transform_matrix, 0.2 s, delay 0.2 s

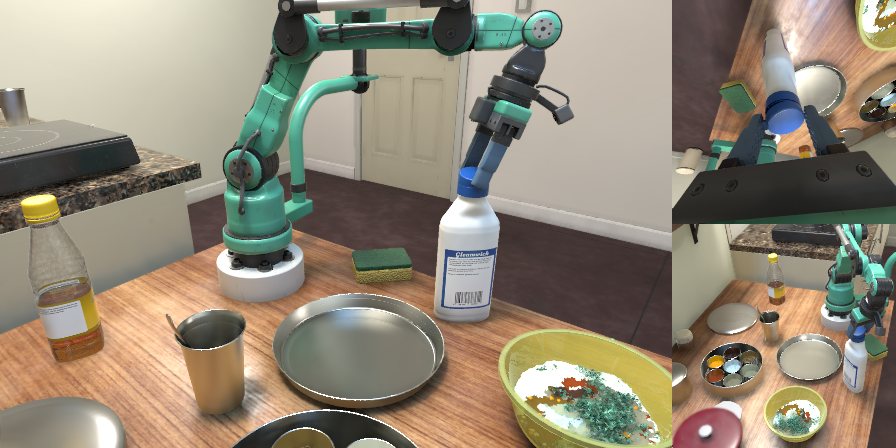R 325 67 218, -28 -21 -94, 56 -83 2, 43. Camera 485 -524 396, -50 78 -39, 85 53 -2
matrix: 0.781 0.560 -0.277 0.325 0.519 -0.828 -0.210 0.067 -0.347 0.020 -0.938 0.218; gripper: 0.043

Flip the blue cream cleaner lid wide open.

matrix: 0.764 0.556 -0.329 0.326 0.548 -0.827 -0.124 0.066 -0.341 -0.086 -0.936 0.221; gripper: 0.033
